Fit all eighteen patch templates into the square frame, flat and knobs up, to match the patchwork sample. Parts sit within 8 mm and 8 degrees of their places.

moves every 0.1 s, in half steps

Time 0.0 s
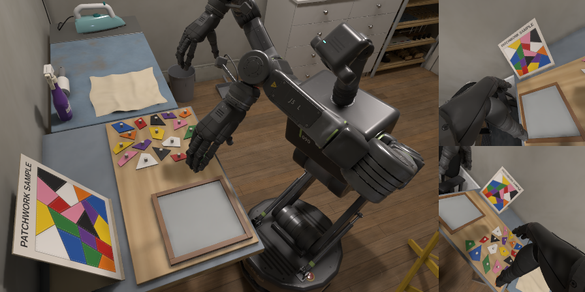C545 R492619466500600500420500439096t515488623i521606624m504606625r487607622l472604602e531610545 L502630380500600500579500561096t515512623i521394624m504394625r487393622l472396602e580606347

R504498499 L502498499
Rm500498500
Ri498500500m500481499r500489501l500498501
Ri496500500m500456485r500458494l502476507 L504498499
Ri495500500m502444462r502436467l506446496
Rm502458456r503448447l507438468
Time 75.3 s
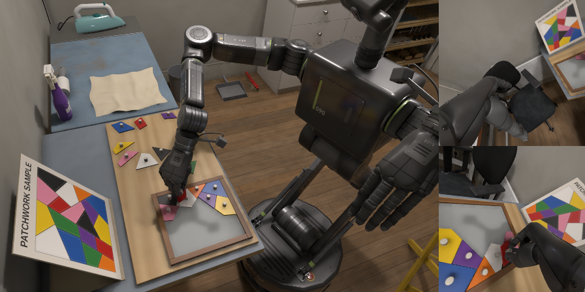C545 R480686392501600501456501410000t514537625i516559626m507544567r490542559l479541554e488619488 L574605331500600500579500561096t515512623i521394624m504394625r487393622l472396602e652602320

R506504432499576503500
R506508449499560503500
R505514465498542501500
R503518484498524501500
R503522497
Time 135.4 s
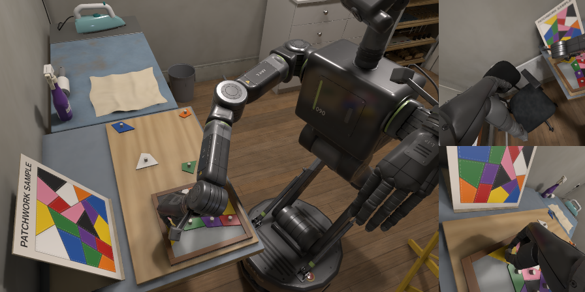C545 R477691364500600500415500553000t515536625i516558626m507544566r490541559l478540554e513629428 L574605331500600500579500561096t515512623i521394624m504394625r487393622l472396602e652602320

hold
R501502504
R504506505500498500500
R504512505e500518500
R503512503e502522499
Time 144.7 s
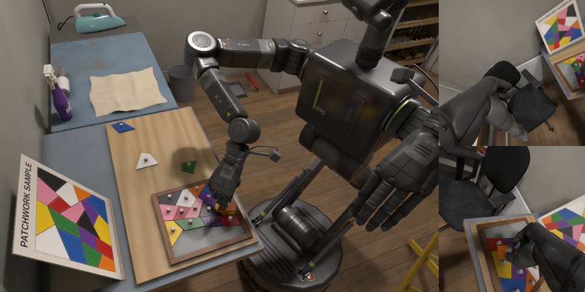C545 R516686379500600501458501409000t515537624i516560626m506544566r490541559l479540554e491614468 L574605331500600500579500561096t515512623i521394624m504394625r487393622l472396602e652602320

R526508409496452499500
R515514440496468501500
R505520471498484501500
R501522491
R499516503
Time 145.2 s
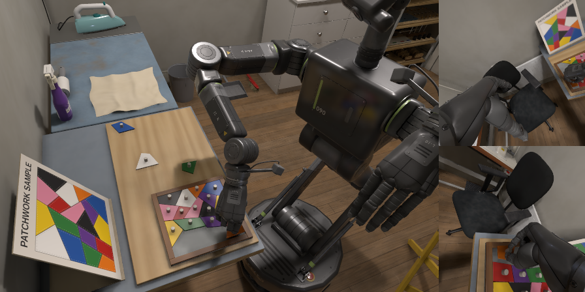C545 R520689365500600501482501402000t515537624i516560626m506544566r490541559l479540554e494616457 L574605331500600500579500561096t515512623i521394624m504394625r487393622l472396602e652602320

Rt502505498r499501500
hold
hold
hold
hold
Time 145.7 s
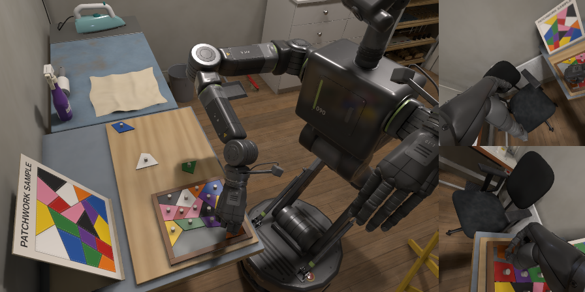C545 R520691365500600500482500402000t516537624i516560626m506544566r490542559l478540554e494617458 L574605331500600500579500561096t515512623i521394624m504394625r487393622l472396602e652602320

hold
R499496504
Rt499505499i500494498
R499496504
R499498504
hold
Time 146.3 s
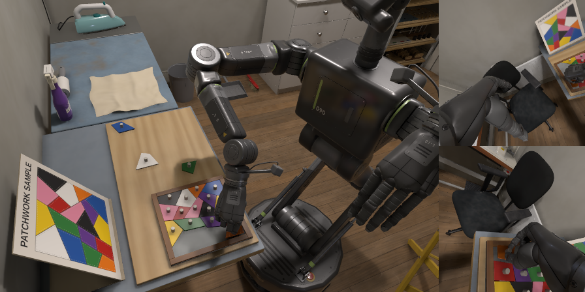C545 R520691365500600500482500402000t515536624i516559625m506544566r490542559l478540554e494617458 L574605331500600500579500561096t515512623i521394624m504394625r487393622l472396602e652602320

hold
R501502504500492500500
R502508506500486500500
R500512506
R500512506
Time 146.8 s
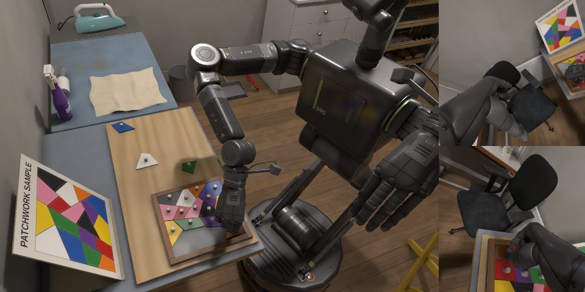C545 R520692366500600501488501401000t515536624i516559625m506544566r490542559l478540554e493618459 L574605331500600500579500561096t515512623i521394624m504394625r487393622l472396602e652602320

R504508505
R508504506
R508502504
R505500502500498500500
hold
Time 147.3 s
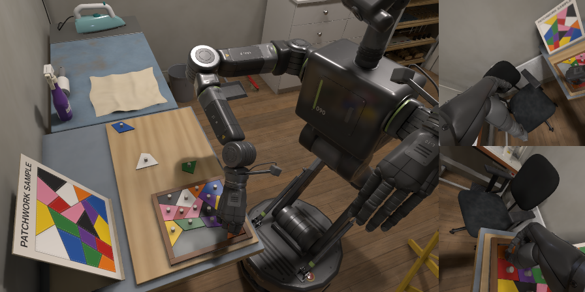C545 R521694366500600500488500401000t515536624i516559625m506544566r490542559l478540554e493619459 L574605331500600500579500561096t515512623i521394624m504394625r487393622l472396602e652602320

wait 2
Rt500503499i500497499
R501496504t500501500i500500501
R501494504t500499500i500501500
R499492503t500498500i500502500
R499486503t500497500i500502499
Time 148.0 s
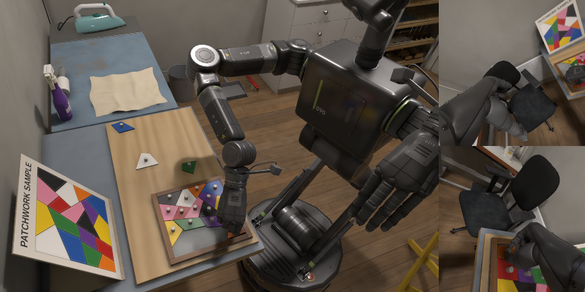C545 R521693366500600501489501401003t515535625i516561626m506544566r490542559l478540554e493619459 L574605331500600500579500561096t515512623i521394624m504394625r487393622l472396602e652602320

R498478505498502501500t500497500i499503500
R493466517498508501500t500491500i499507500m500500502r500500502l500500502
R482458534500518500500i499505500m500500505r500500503l500500503e492470532
R463464564500532500500t500494500i500504500r500501503l500500503e487472555
R448478590500546500500m500500505r500500502e483482580
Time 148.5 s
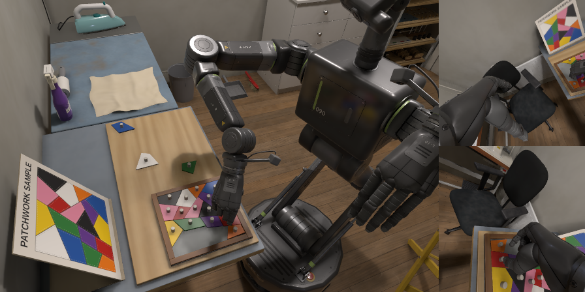C545 R516686374500600500475500403015t515526625i515568625m507544571r490542562l478540557e492614465 L574605331500600500579500561096t515512623i521394624m504394625r487393622l472396602e652602320

R435490611500558500500m500499503r500500502l500500502e481498599
R430492621500564500500m500500502e488502599
R427500627502566499500m500500502r500500502e491506604
R427498627502566499500e499504602
R427498625500566500500r500499501l501499501e505506600
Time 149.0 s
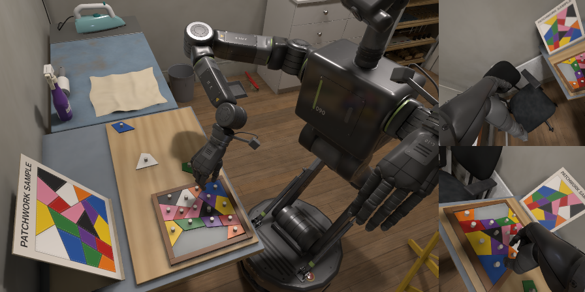C545 R499685401500600500430500429016t515525625i515568626m507543574r490542565l478540558e489614489 L574605331500600500579500561096t515512623i521394624m504394625r487393622l472396602e652602320

R428502624502566499500r500499501e508508599
R431508619502562499500e513512588
R436512609502558499500r500499501e515510575
R453528584503544501500e511512549
R467534558503530501500
